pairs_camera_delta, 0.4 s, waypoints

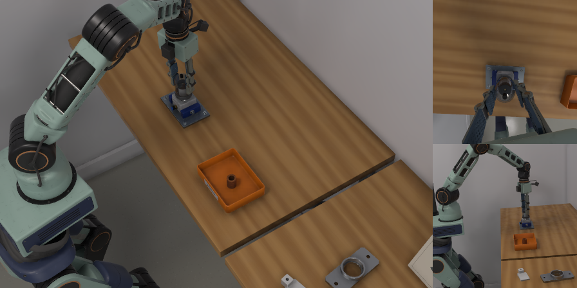R -96 -175 1938, 4 64 77, 77 48 -43, 45. Camera 1499, -3 -63 -78

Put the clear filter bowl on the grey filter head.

position x=+0 y=+2 z=+3 rotation rx=+0.1 ry=-0.4 rz=-0.3 grip=-9
